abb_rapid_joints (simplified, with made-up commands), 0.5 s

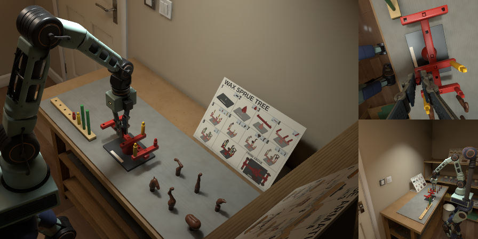R joints 1 14 15 123 -6 44 -82, 406 81 177, 0 0 -100, 99 17 0, 14. Torso joints 370. Base. Camera -68 -945 1164, 45 63 -63, 85 -53 8
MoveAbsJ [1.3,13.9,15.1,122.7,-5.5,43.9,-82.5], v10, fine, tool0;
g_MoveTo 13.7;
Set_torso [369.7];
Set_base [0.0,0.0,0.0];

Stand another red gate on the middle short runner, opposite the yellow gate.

MoveAbsJ [0.9,15.4,14.7,123.7,-6.6,41.1,-81.6], v30, fine, tool0;
g_MoveTo 0.0;
Set_base [0.0,0.2,0.0];
